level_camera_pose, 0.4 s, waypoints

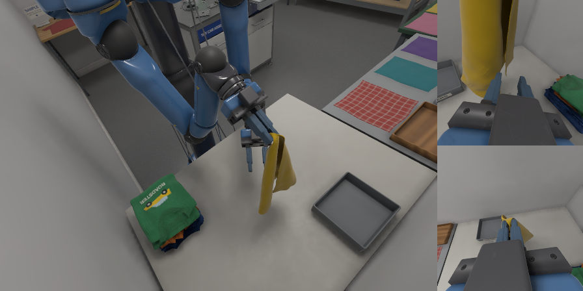R 56 382 312, 54 50 -68, -78 -1 -62, 8. L 31 576 351, -4 38 -92, -100 0 4, 37. Base. Camera 796, -13 78 61, 99 16 0
R514595328554550432422499438008 L508644338496538408400500504037 B500500500

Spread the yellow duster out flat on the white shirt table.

R514595328554550432422500438006 L507645329494538407400501506034
